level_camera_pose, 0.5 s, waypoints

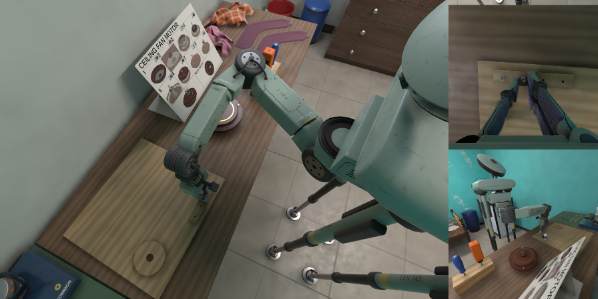R -79 783 236, 16 99 -7, -41 0 -91, 16. Base. Camera 1602, -1 88 47, 100 1 0
R480696309516599493459500409016 B500500500

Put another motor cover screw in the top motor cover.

R480696309516599493459500409000
